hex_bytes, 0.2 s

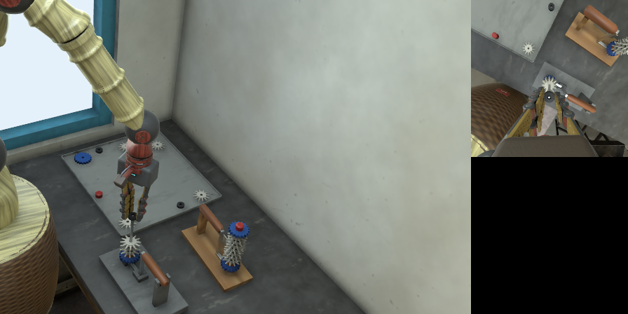R -87 1073 1071, -1 100 0, 93 1 -37, 22. Base. Camera 1295, 11 62 78, 99 -17 0

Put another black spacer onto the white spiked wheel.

7F57F8822800800800FFF800800800
